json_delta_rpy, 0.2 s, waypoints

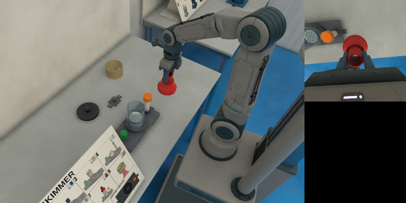R 365 -143 971, 0 -1 -100, -13 -99 1, 38. Base. Camera 136 618 1739, 23 -60 -77, -90 -42 6

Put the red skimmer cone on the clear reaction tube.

{"arm": {"position": {"x": 18.3, "y": 47.0, "z": 30.8}, "rotation": {"roll": 0.2, "pitch": 0.0, "yaw": 0.0}, "grip": 0.25}}
